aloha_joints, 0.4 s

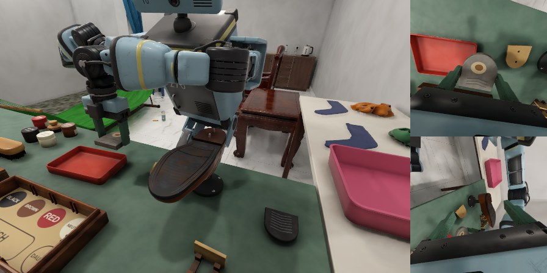R joints 114 51 -67 130 -59 50 -116, 359 -30 276, -14 86 -49, -9 48 87, 110. L joints 125 16 -91 86 95 -91 80, 529 36 126, -1 1 -100, -16 99 1, 75. Torso joints 355. Base. Camera 825 503 400, -77 -43 -47, -50 86 3
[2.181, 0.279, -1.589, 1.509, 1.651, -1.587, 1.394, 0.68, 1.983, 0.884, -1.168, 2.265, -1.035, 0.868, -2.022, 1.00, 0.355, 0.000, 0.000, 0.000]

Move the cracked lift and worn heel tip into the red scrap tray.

[2.093, 0.037, -1.621, 1.188, 1.582, -1.523, 1.314, 0.59, 1.982, 0.899, -1.157, 2.283, -1.023, 0.870, -2.018, 1.00, 0.355, 0.000, 0.000, 0.000]
